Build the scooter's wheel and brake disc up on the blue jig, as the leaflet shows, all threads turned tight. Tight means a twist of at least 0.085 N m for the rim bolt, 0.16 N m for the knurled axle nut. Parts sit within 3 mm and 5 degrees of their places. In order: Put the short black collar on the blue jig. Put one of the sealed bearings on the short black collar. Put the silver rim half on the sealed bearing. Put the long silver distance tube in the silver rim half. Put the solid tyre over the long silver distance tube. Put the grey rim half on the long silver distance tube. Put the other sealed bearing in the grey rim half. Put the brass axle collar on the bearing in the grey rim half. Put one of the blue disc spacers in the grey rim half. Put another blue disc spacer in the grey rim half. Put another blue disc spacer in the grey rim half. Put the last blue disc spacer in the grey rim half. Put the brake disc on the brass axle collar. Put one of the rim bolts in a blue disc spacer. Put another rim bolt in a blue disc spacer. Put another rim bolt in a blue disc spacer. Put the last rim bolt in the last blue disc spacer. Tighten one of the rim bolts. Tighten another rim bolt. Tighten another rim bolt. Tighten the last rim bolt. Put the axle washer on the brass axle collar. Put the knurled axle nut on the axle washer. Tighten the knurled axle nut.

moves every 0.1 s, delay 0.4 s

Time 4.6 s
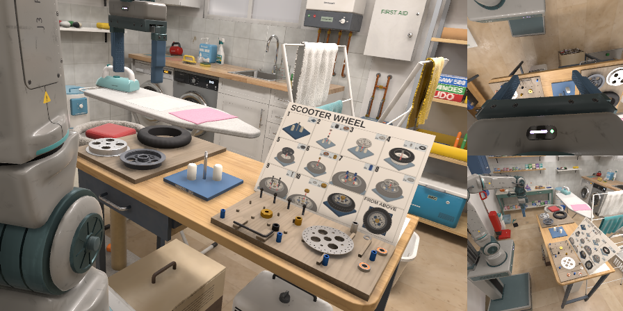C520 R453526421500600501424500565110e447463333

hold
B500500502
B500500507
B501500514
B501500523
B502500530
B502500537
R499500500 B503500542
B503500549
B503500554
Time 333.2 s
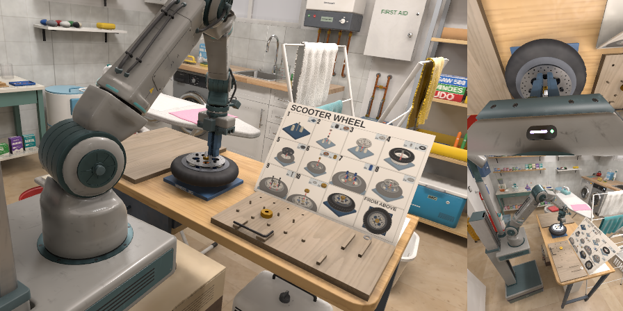C520 R490597512500600500583500444009e481487441

R500500500500561500500
R500499500500561499500
R500500500500561499500
R500500500499561500500
R500500500500561500500
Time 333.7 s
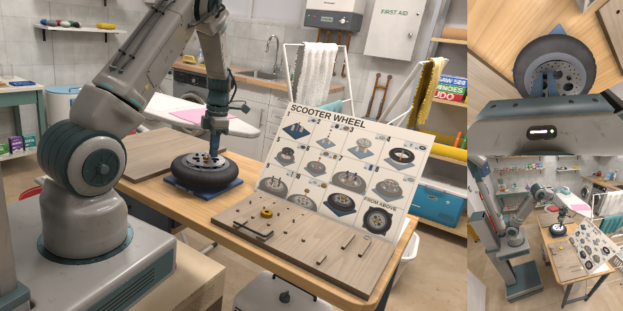C520 R490597512499600500521500402009e476486443

R500500500499561500500
R500500500499561499500
R500500500499561500500
R500500500500561500500
R500500500500561500500
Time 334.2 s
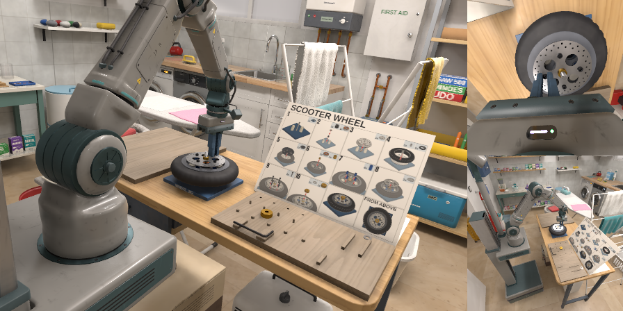C520 R490597512500600501423500436009e467484446

R500500500500561499500
R500500500500561499500e479503509
R500500500500561500500
R500500500500561500500
R500500500500561500500
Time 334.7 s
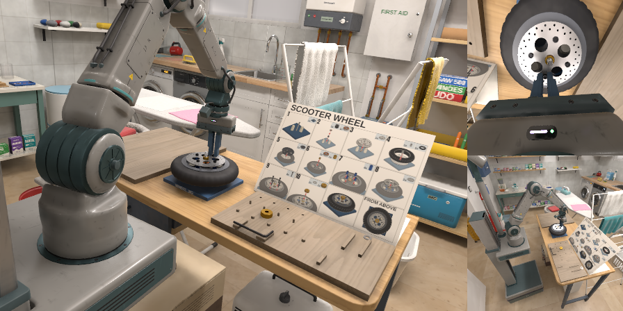C520 R490597512500600500408500539008e459485450

R500500500500561499500
R500500500499561500500
R500500500500561500500
R500500501500561500500
R500500501500561499500
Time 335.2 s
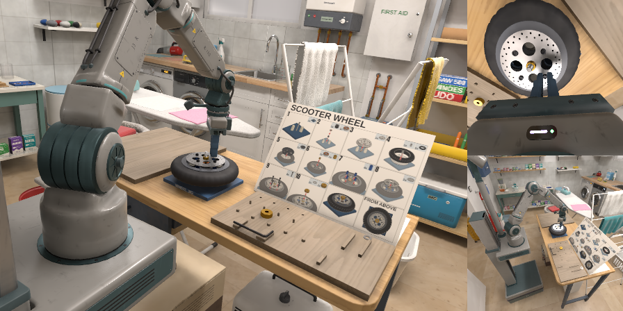C520 R490597512500600500493500600008e449486455

R500500501500561499500
R500500501500561499500e478511511
R500500501500552500500
R500500501500536500500
R500500500500521500500
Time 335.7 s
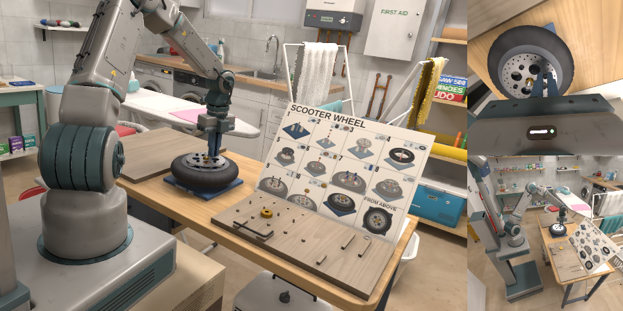C520 R490597512500600500585500552008e440490459

R500500500500512500500
R500500500500507500500
R500500500500504500500
hold
hold
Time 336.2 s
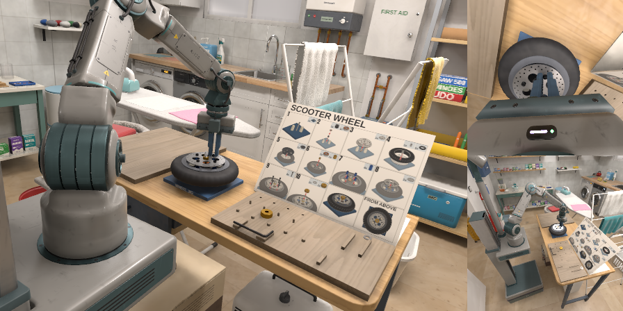C520 R490597512500600500599500487009e433494463

R500500500500501500510
R500500500500501500507
hold
R499500500500500500500
hold
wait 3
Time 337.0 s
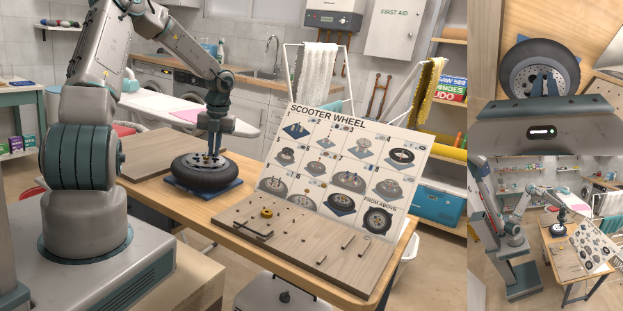C520 R490597513500600500598500482009e432494464

R501498499
R501492499
R503486498500498500500
R511486493500491500500
R522491485500482500515
R534498476500471501500
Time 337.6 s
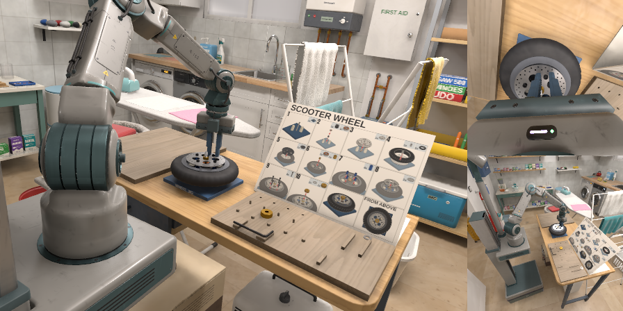C520 R490597513500600500598500482016e432494463

R543503469500462500500
R549507465500457500500
R551508464500456500500
R552509463500456500500
R552508463500456500500
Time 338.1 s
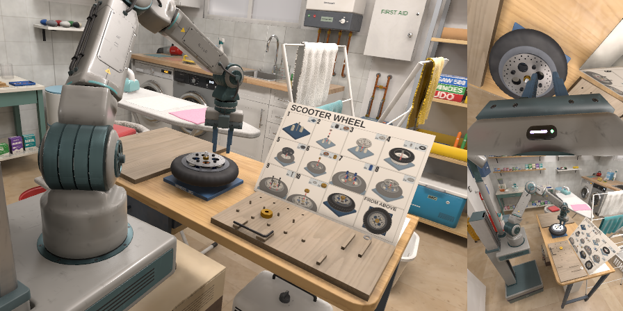C520 R498592507500600500600500506031e439490460

R553508463500456500500
R553508463500456501500
R552509463500456501500
R552508463501456500500e542509483
R552509463501457500500e541511482
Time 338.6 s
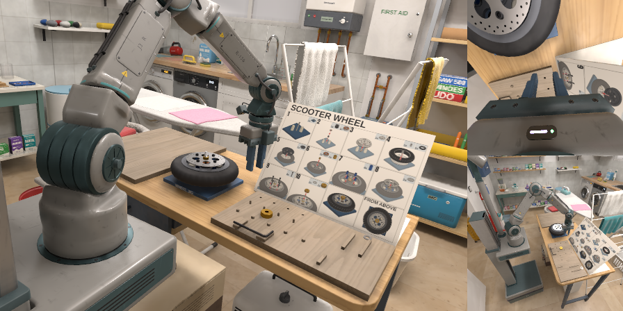C520 R524596488500600500567500574031e461487453

R552509463500457500500e542513478
R552509463500456500500e543515475
R552508463500456499500
R552508463501456499500
R551509464501456500500
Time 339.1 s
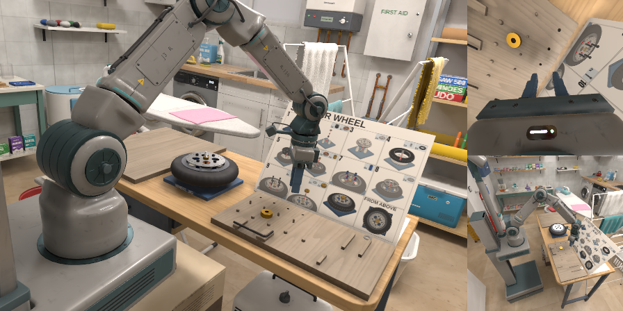C520 R551600469500600500496500600031e484491444

R547508466500456500500
R540507471500458500500
R530505479500465499500
R520503486500474499500
R510501494500486499500
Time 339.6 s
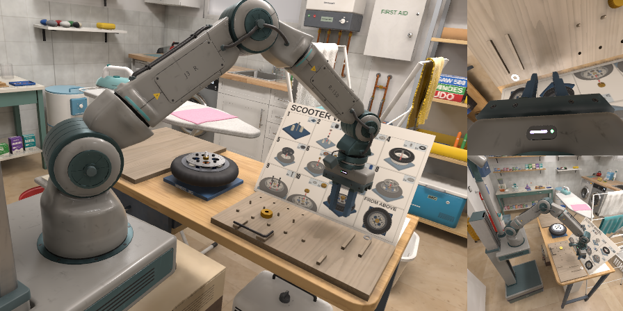C520 R578605450500600500426500568031e506501429

hold
hold
hold
hold
hold
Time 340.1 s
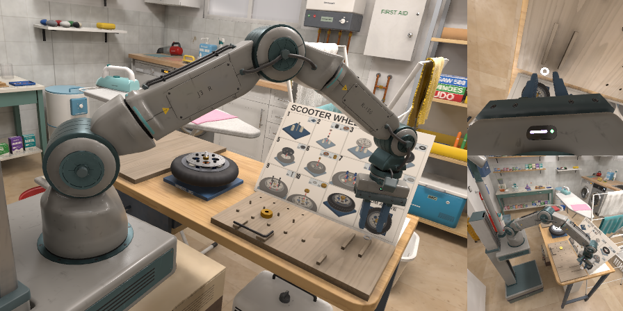C520 R592607440500600500402500520031e516509420

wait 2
R500506500
R499513499
R499517499
R500515499
R500509500
R500504500
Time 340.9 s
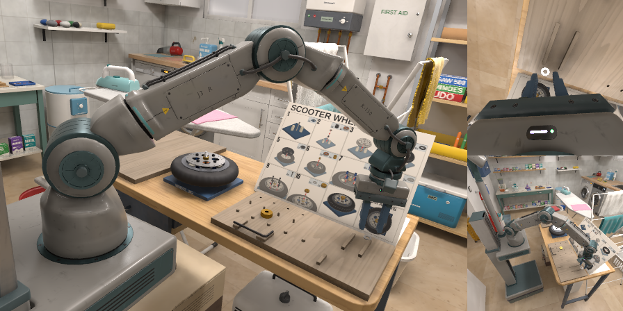C520 R592609440500600500402500520031e516510420

hold
R500501500500500501470
hold
hold
hold
hold
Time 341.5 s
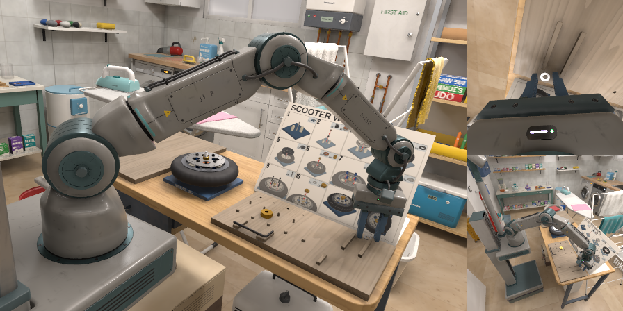C520 R592614440500600500402500520030e517512420

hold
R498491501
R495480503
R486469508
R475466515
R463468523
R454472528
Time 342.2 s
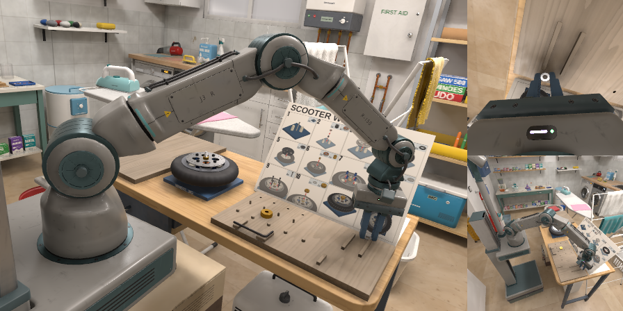C520 R592613440499600500402500520018e517512420

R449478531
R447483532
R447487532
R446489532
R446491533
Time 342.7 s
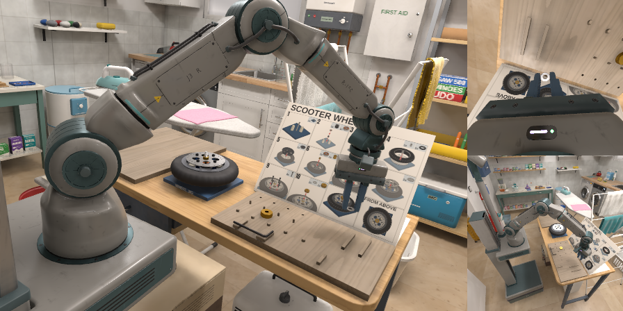C520 R577597449500600500402500520018e505496423

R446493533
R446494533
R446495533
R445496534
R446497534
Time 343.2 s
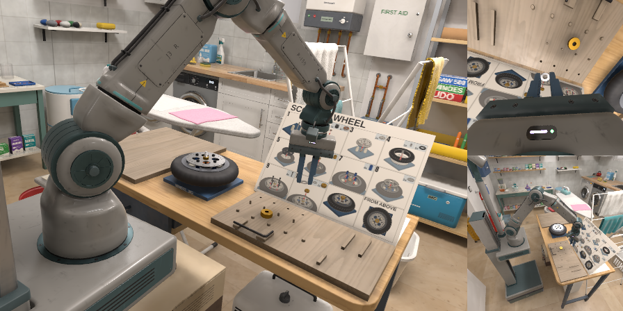C520 R550591465500600500402500520018e487484428

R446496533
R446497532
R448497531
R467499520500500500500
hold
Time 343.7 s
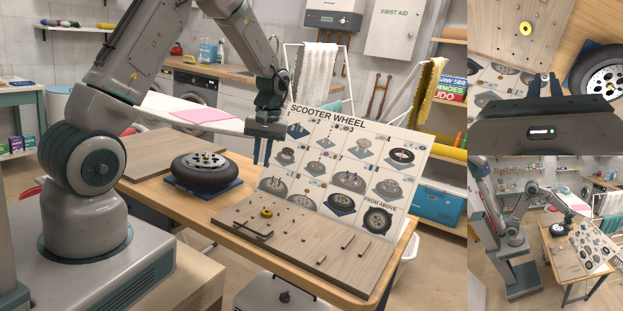C520 R522588483500600500402500520018e472478432

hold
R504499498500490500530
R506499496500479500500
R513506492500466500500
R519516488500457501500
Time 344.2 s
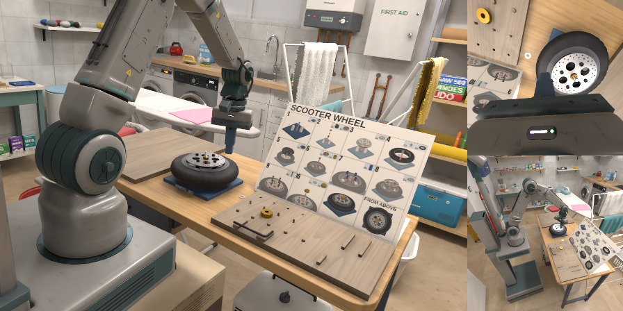C520 R502587495500600500402500520000e464476435

R523529486500452501500
R523538486501453500500
R517541489501461500500
R510538494501471500500
R504530498500484500500
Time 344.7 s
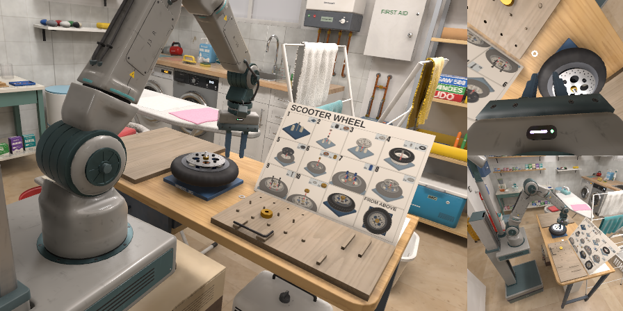C520 R507590492500600500403500476030e469477434

R501521499
R500510500
R500503500
R500500500
hold
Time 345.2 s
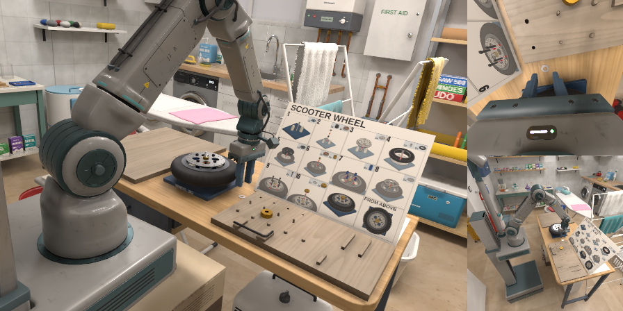C520 R514609487499600500434500425030e483486436

R500501500
R500506499
R501512499
R501516499
R501515499
R500509499
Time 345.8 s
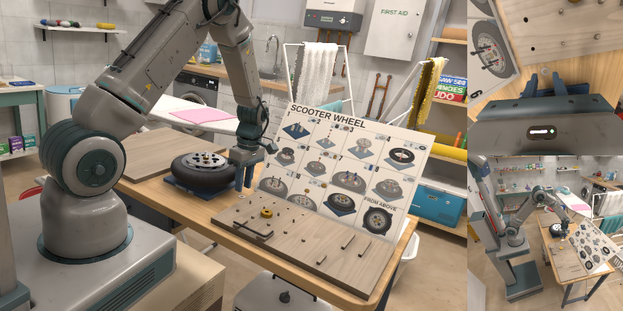C520 R514611487500600500434500425030e484487438

R500504500
hold
hold
R500501500500500500470
hold
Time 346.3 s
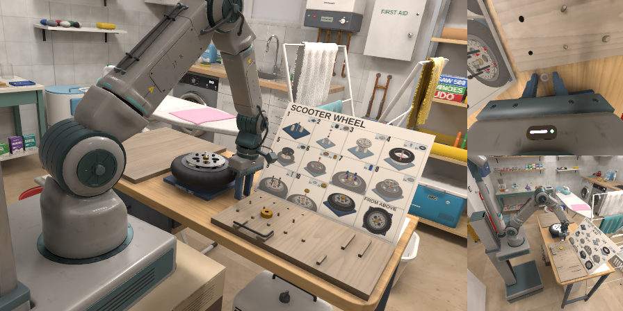C520 R515618487500600500434500425030e486490440

hold
hold
hold
hold
R500491500
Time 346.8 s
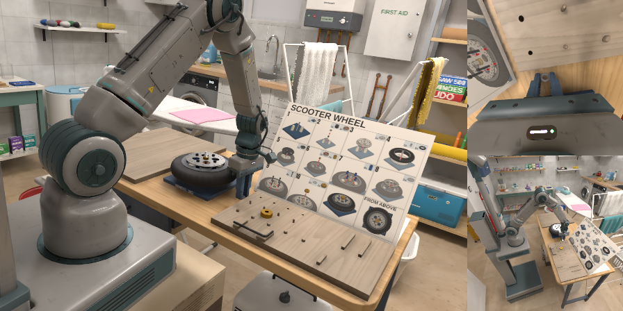C520 R515618487500600500434500425018e486490440

R500479500
R500464501
R497455502
R487453508
R475457515
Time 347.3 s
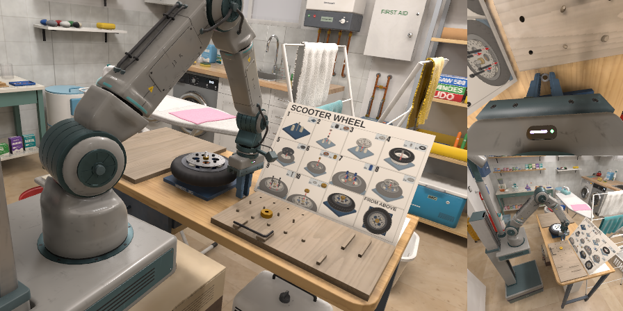C520 R515616487500600500434500425018e486490440

R461466524
R453474529
R452483529
R457489526
R467494520
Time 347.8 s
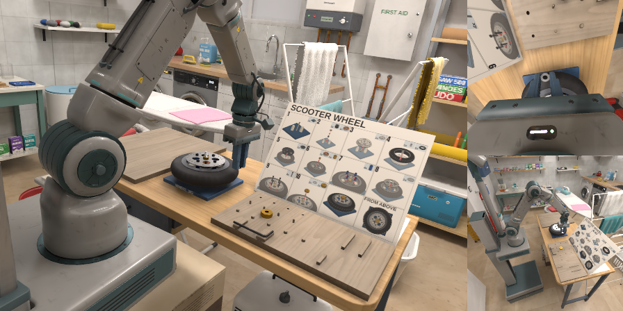C520 R508594491500600500434500425018e476480432

R478496514
R489499507
hold
R500500500
hold
